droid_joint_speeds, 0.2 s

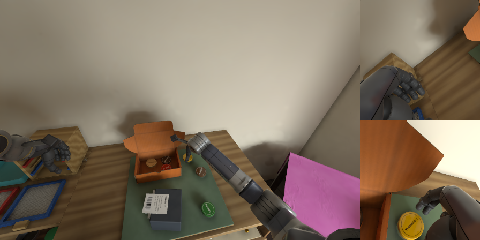R joints 29 48 -60 81 16 -75 60, 623 -160 66, 8 18 -98, 92 -40 1, 60, tips 15 9 125, 24 84 126, 6 84 126, -10 41 66, -21 39 59. L joints 58 63 -48 101 51 -97 16, 516 328 239, 0 0 -100, -100 0 0, 40, tips 15 -19 124, 21 -74 125, 4 -74 125, -12 -75 122, -27 -77 109. Torso joints 615. Base. Camera 120 -17 645, 81 -16 -56, -19 -98 0

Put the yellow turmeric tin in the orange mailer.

[-0.21, 0.08, 0.09, -0.26, -0.13, -0.06, 0.37, 0.38, 0.000, 0.000, 0.000, 0.000, 0.000, 0.000, 0.000, 0.000, 0.000, 0.000, 0.000, 0.000, 0.000, 0.000, 0.000, 0.00, 0.01, 0.01, 0.02, 0.01, -0.02, 0.01, 0.59, 0.000, 0.000, 0.000, 0.000, 0.000, 0.000, 0.000, 0.000, 0.000, 0.000, 0.000, 0.000, 0.000, 0.000, 0.000, -0.003, 0.000, 0.000, 0.00]
